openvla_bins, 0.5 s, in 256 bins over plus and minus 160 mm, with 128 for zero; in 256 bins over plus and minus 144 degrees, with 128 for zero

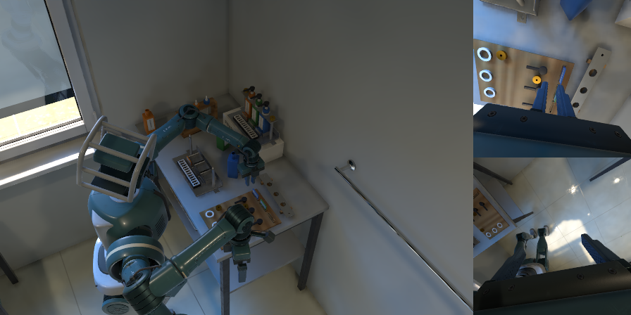R 5 305 1328, -1 69 72, 16 71 -68, 110. L 60 108 1994, -1 70 72, 87 -34 35, 18. Base. Camera 1640, 1 -69 -72

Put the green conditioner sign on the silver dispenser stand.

128 128 128 128 128 128 255 172 178 131 128 128 128 41 128 128 128
